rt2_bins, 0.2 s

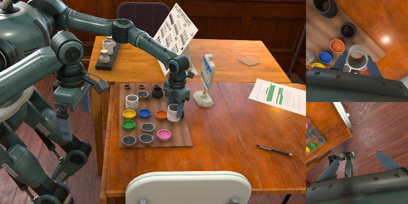R 400 -331 319, 1 0 -100, 0 -100 0, 110. L 618 87 93, 1 0 -100, 70 -71 1, 54. Base. Camera 693 -911 838, -13 80 -58, 98 20 5

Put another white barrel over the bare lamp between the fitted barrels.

0 128 128 128 128 128 128 0 108 152 139 127 127 152 152 128 128 128
